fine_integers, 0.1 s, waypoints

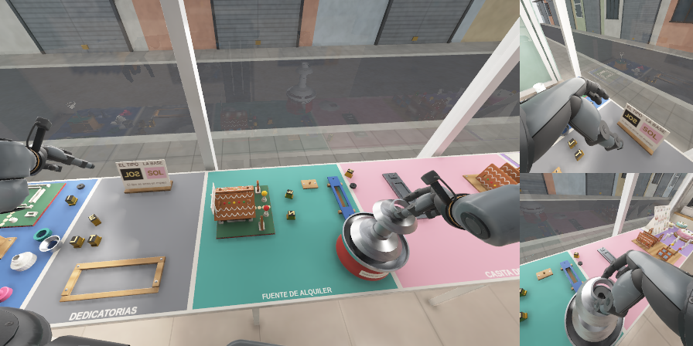R 471 -322 290, 26 34 -90, 71 -71 -6, 26, tips 17 16 124, 26 71 125, 6 45 64, -14 43 56. L 501 580 328, 56 -16 -81, -26 -96 0, 80, tips 17 2 124, 28 -95 125, 6 -95 124, -13 -40 67. Base. Camera 130 9 729, 69 8 -72, 11 -99 0
47109,-32179,28951,-26576,-10822,-5544,2589,1708,1555,12350,2571,7094,12477,560,4495,6381,-1361,4333,5610,50112,58034,32761,28857,-3878,9302,8002,1665,166,12371,2795,-9470,12477,560,-9502,12437,-1310,-4017,6652,0,0,0

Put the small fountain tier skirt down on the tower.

47110,-32093,28642,-26562,-10819,-5561,1068,2094,3659,11948,2371,5098,11871,560,4497,6372,-1340,4241,5694,50179,58008,32811,28854,-3877,9301,8035,1652,175,12368,2774,-9490,12474,560,-9585,12449,-1318,-4016,6662,2,-2,5
